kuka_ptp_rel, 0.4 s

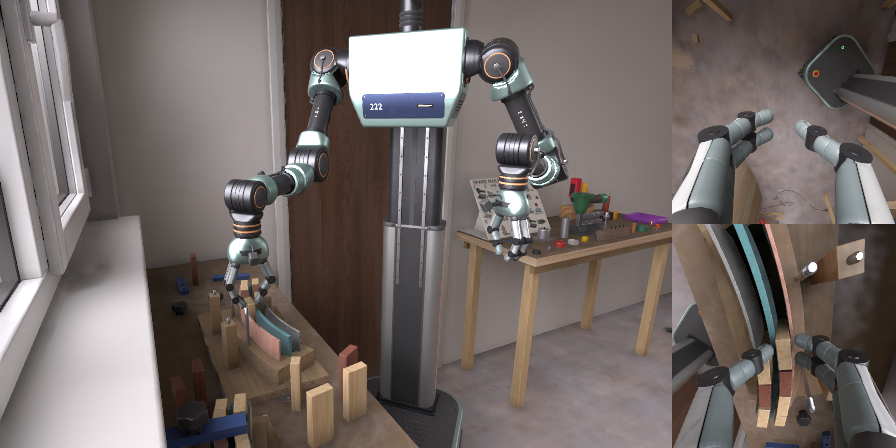R joints 28 -2 61 -2 -89 45, 570 -227 926, 1 -2 -100, 71 -70 2, 23, tips 0 -20 146, 12 19 147, -12 19 147. L joints -19 27 131 27 -108 60, 305 299 1017, 0 -1 -100, -75 -66 1, 23, tips 0 21 145, 12 -19 146, -12 -19 146. Torso joints 911. Base. Camera 1304 287 1320, -90 -37 -25, -38 93 -1

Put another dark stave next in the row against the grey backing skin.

R: PTP_REL {A1 -4.18, A2 4.85, A3 12.98, A4 4.44, A5 -8.65, A6 -2.77}
R: GRIP(29.0)
L: PTP_REL {A1 0.04, A2 -0.21, A3 0.05, A4 -0.21, A5 -0.15, A6 -0.11}
L: GRIP(24.2)
